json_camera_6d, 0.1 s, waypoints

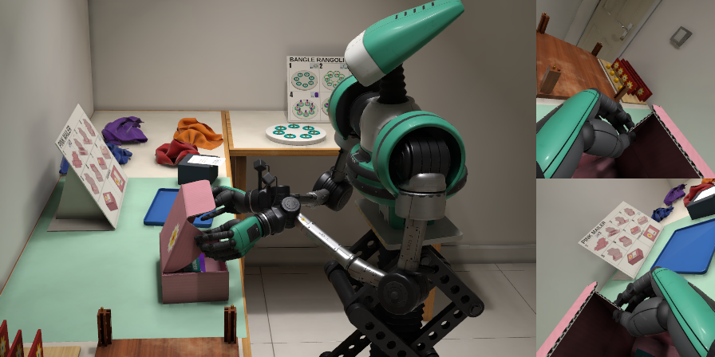R -186 71 1899, -91 34 -24, -36 -33 87, 0, tips 20 39 124, 26 53 126, 4 52 124, -12 50 120, -28 50 110. L -153 139 1710, -97 18 19, 12 -35 93, 0, tips 16 -40 124, 22 -55 125, 4 -54 126, -13 -49 120, -28 -51 109. Base. Camera 1688, 3 -94 -35
{"right": {"position": [-0.186, 0.071, 1.899], "rotation": [-0.214, -0.883, -0.418, -0.356, -0.328, 0.875], "gripper": 0.000, "thumb": [0.020, 0.039, 0.124], "index": [0.026, 0.053, 0.126], "middle": [0.004, 0.052, 0.124], "ring": [-0.012, 0.050, 0.120], "little": [-0.028, 0.050, 0.110]}, "left": {"position": [-0.153, 0.139, 1.710], "rotation": [-0.230, -0.921, -0.314, 0.120, -0.347, 0.930], "gripper": 0.000, "thumb": [0.016, -0.040, 0.124], "index": [0.022, -0.055, 0.125], "middle": [0.004, -0.054, 0.126], "ring": [-0.013, -0.049, 0.120], "little": [-0.028, -0.051, 0.109]}, "base": [0.000, 0.000, 0.000]}

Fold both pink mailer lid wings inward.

{"right": {"position": [-0.176, 0.082, 1.901], "rotation": [-0.210, -0.881, -0.423, -0.367, -0.330, 0.870], "gripper": 0.001, "thumb": [0.016, 0.062, 0.114], "index": [0.020, 0.038, 0.119], "middle": [0.004, 0.049, 0.123], "ring": [-0.012, 0.051, 0.120], "little": [-0.028, 0.049, 0.110]}, "left": {"position": [-0.146, 0.149, 1.719], "rotation": [-0.231, -0.922, -0.311, 0.139, -0.347, 0.927], "gripper": 0.000, "thumb": [0.016, -0.063, 0.113], "index": [0.020, -0.042, 0.120], "middle": [0.004, -0.046, 0.122], "ring": [-0.012, -0.048, 0.120], "little": [-0.028, -0.051, 0.109]}, "base": [0.000, 0.000, -0.001]}
